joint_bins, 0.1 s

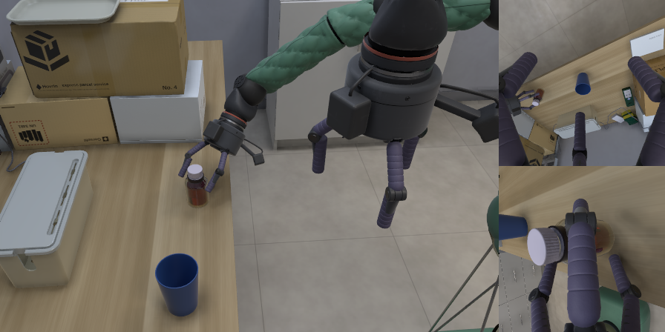R joints 25 73 10 40 46 44 -81, 769 -273 48, 51 58 -64, 44 -81 -38, 80. L joints -14 24 8 85 -21 69 22, 554 127 395, 0 0 -100, 0 100 0, 102. Torso joints 264. Camera 710 480 733, -5 -76 -65, -100 7 0

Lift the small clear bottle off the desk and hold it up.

128 128 128 128 128 128 128 100 128 128 128 128 128 128 128 255 128
